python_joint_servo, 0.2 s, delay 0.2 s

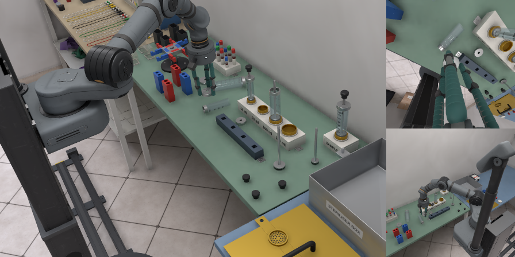R joints 33 -66 70 65 -13 50 -60, 594 168 126, 2 1 -100, 98 -19 2, 45. Torso joints 923. Base. Camera -49 -1160 1069, 31 73 -60, 87 -47 -13
arm.servo_j([0.584, -1.149, 1.228, 1.140, -0.235, 0.878, -1.044])
arm.gripper.move(0.045)
torso.move(0.923)
base.move(0.000, 0.000, 0.000)

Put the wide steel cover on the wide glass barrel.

arm.servo_j([0.634, -1.028, 1.140, 1.093, -0.281, 1.028, -1.147])
arm.gripper.move(0.035)
torso.move(0.924)
